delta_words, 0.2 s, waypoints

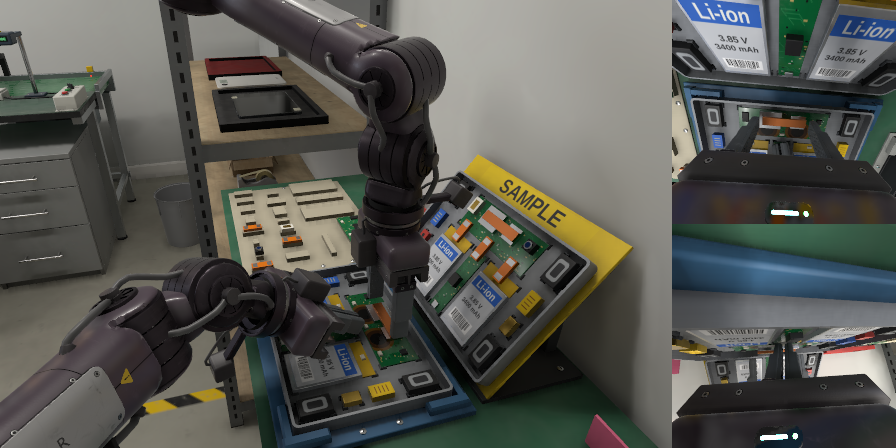R 17 383 448, 68 57 46, -55 -2 83, 3. L 63 370 461, 0 100 0, 28 0 -96, 71. Base. Camera 399, 0 47 88, 100 0 0

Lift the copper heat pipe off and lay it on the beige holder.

R left 4 down 23 near 6 tipnear 3 tipleft 2 open 4 L right 1 down 10 tipaway 0 B500500500
